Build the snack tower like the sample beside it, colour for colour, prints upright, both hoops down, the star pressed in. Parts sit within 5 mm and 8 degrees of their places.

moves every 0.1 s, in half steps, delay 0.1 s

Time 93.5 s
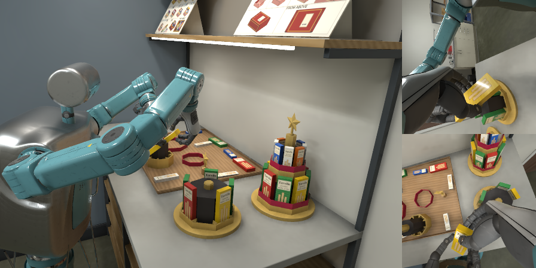C519 R482579479440558555563577488021t515527624i521562625m504565625e460564400 L471586482563577487520501598041t516482624i521426625m504426625e436557581

Rt500504500i500495500m500495500
Rt500504500i500494500m500495500
Rt500501500i500497500m500495500
Rt500499500i500499500m500494500
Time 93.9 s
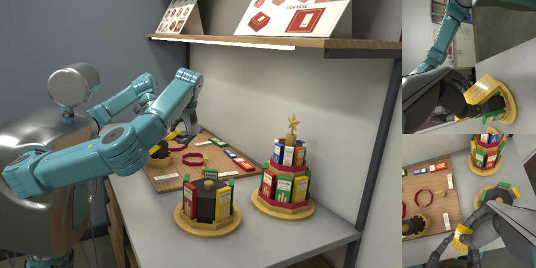C519 R482580479440558555563577488014t515530625i521558626m504559626e460564400 L471586482563577487520501598041t516482624i521426625m504426625e436557581

Rt500502500i500498499m500499500
Rt501507498i499494498m501499499
Rt501512497i499492497m501499498
Rt501513496i499491497m501497498 Lt500492499i500505500m500503500
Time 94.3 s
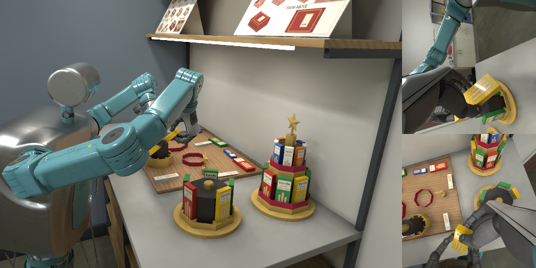C519 R482580479440558555563577488012t515529625i521557626m504558626e460564400 L471586482563577487520501598041t516482625i521426625m504426625e435557581

R500498500t501512497 Lt500497500i500502500m500501500
L500498500t500501500i500499500m500499500
R500496500 Lt500501500
R502496499 L498494501t500502500i500498500m500498500
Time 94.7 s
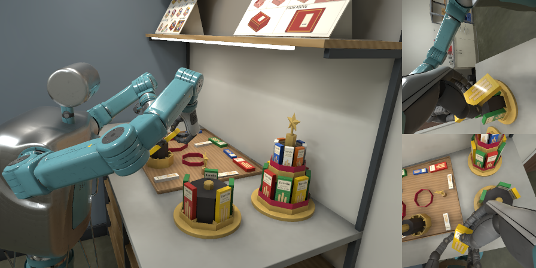C519 R482580479440558555563577488011t515531624i521556626m505558625e460564400 L471586482563577487520501598044t516483625i521425625m504425625e435557581

R512490497498502499500 L486480508499496502500t500502500i500498500m500498500
R524488495496502495500 L476466518493492504500t500505500i500494500m500494500
R524492495491506492500 L488474529486484508500t500507500i500492500m500492500
R518502497488510487500 L508492535481476512500t499506500i500493500
